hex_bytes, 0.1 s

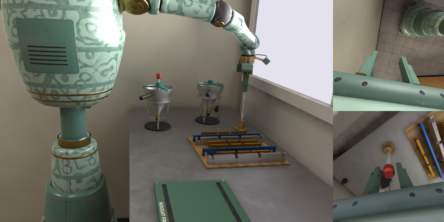R 380 263 1335, 2 100 2, -20 2 -98, 35. L -530 36 1457, 0 100 0, 12 0 -99, 50. Base. Camera 473, 1 28 96, 100 -3 0

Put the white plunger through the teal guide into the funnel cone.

7FA7FE8067F97F87FDFFF8008008008008008008BE800800800
